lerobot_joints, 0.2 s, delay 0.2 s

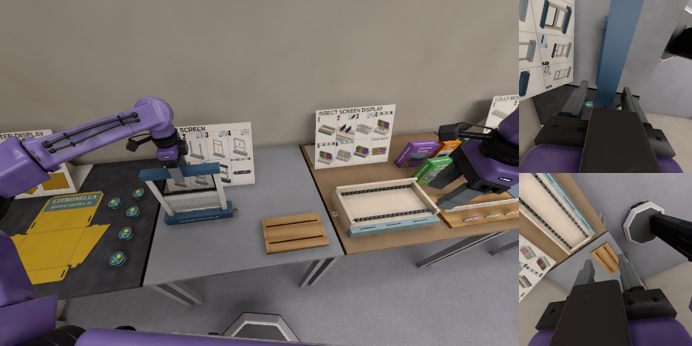R joints 151 85 52 113 58 135 -98, 400 -387 417, 1 9 -100, -98 21 1, 46. L joints 111 55 69 95 -47 -103 -9, 535 289 299, 0 1 -100, -98 -20 0, 62. Torso joints 835. Base. Camera 128 5 768, 66 4 -75, 6 -100 0
{"right_j1.pos": 151.3, "right_j2.pos": 84.6, "right_j3.pos": 52.4, "right_j4.pos": 113.1, "right_j5.pos": 58.0, "right_j6.pos": 135.2, "right_j7.pos": -97.8, "right_grip.pos": 49, "left_j1.pos": 111.3, "left_j2.pos": 54.6, "left_j3.pos": 68.6, "left_j4.pos": 94.8, "left_j5.pos": -46.5, "left_j6.pos": -103.1, "left_j7.pos": -8.8, "left_grip.pos": 66, "t1.pos": 834.7, "forward.pos": 0.0, "left.pos": 0.0, "turn_left.pos": 0.0}

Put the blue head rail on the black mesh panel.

{"right_j1.pos": 151.3, "right_j2.pos": 84.6, "right_j3.pos": 52.4, "right_j4.pos": 113.1, "right_j5.pos": 57.9, "right_j6.pos": 135.2, "right_j7.pos": -97.9, "right_grip.pos": 49, "left_j1.pos": 119.8, "left_j2.pos": 52.7, "left_j3.pos": 68.1, "left_j4.pos": 91.8, "left_j5.pos": -36.1, "left_j6.pos": -112.5, "left_j7.pos": -5.6, "left_grip.pos": 66, "t1.pos": 834.7, "forward.pos": -0.2, "left.pos": 0.0, "turn_left.pos": 0.0}
